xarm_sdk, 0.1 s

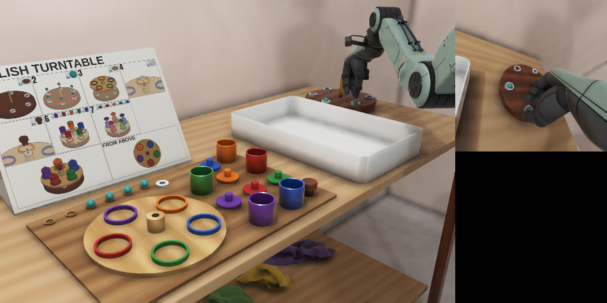R 600 -510 887, 1 0 -100, 73 -68 1, 22, tips 19 35 149, 31 77 150, 8 77 150, -13 48 79. Base. Camera 8 791 1245, 60 -70 -38, -76 -65 -1
arm.set_servo_cartesian([600.1, -510.3, 886.7, 179.5, -0.3, 46.8])
arm.set_gripper_position(163)
arm.move_thumb(18.9, 35.5, 149.3)
arm.move_index(31.0, 76.6, 150.5)
arm.move_middle(7.8, 76.8, 149.9)
arm.move_ring(-13.4, 48.1, 79.2)
base.move(0.0, 0.0, 0.0)

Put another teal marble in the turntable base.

arm.set_servo_cartesian([608.1, -450.3, 897.7, 180.1, 0.1, 51.7])
arm.set_gripper_position(176)
arm.move_thumb(19.0, 34.3, 149.3)
arm.move_index(31.0, 77.6, 150.5)
arm.move_middle(7.8, 77.8, 149.9)
arm.move_ring(-13.4, 48.5, 78.8)
